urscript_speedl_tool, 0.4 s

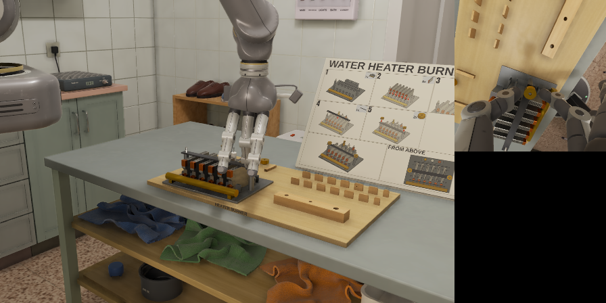R 57 292 952, 0 100 0, -29 0 -96, 31, tips 0 -29 176, 30 120 161, 0 26 179, -30 120 161. Base. Camera 389, 0 28 96, 100 -1 0

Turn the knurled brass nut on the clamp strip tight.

speedl(in_tool([0.001, 0.000, 0.008, -0.01, 0.00, -0.64]), a=5)
rq_move(201)
set_thumb([0.000, 0.000, 0.000])
set_index([0.000, 0.003, -0.001])
set_middle([0.000, 0.000, 0.000])
set_ring([0.000, 0.003, -0.003])
set_base([0.000, 0.000, 0.000])
